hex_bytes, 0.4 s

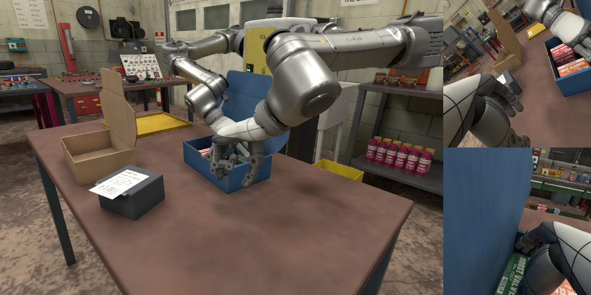R 84 330 738, 38 90 19, 58 -7 -81, 95, tips 10 -5 134, 25 106 135, 7 106 135, -11 106 131. L 29 252 459, -7 100 5, 84 9 -53, 40, tips 14 -23 134, 26 -78 135, 6 -79 135, -11 -43 71. Base. Camera 383, 0 38 93, 100 -1 0

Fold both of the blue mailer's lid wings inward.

92182A5968008008001877FA80E7FF7FF8028018008008008008008008008008008008008009EE800800800800800800800800800800800800800800800
